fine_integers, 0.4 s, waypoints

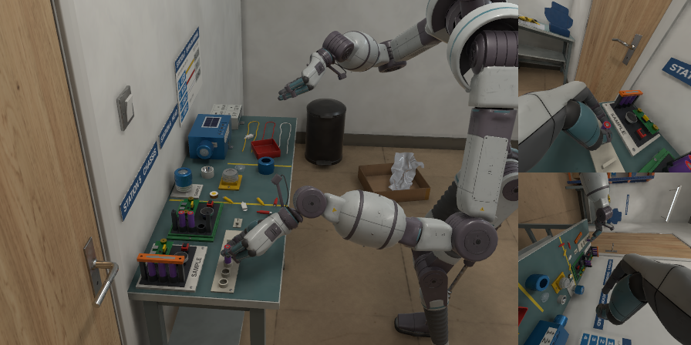R 610 -82 1073, 85 6 -53, 0 100 10, 12, tips 21 35 153, 23 81 154, 9 54 92. L 714 488 863, 76 -21 -62, -23 -97 4, 3, tips 22 -40 153, 24 -73 155, 8 -54 83. Base. Camera 504 1614 1807, 10 -85 -52, -99 -11 -1
60953,-8174,107299,541,21324,1082,1186,2147,3547,15287,2323,8114,15443,887,5431,9234,71363,48821,86323,26931,-2919,12987,323,2160,-3979,15272,2406,-7259,15462,847,-5423,8334,0,0,0

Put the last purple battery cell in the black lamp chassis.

60956,-8172,107303,541,21324,1082,1177,2137,3558,15287,2318,8132,15443,886,5428,9242,71472,48754,88600,26930,-2923,12992,0,2326,-5237,14913,2609,-5967,15045,849,-5525,7944,3,4,1
